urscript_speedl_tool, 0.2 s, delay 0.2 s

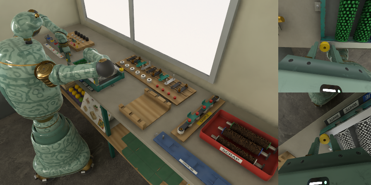R -310 805 1049, -1 100 0, -41 0 91, 35. L -582 805 1343, -1 100 0, 52 0 -85, 41. Base. Camera 888, -1 66 75, 100 2 0

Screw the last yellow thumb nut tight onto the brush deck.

speedl(in_tool([0.001, 0.001, -0.002, 0.00, -0.04, -2.24]), a=5) # right
rq_move(150) # right
speedl(in_tool([-0.002, 0.007, 0.000, 0.03, -0.01, -2.24]), a=5) # left
rq_move(149) # left
set_base([0.000, 0.000, 0.00])
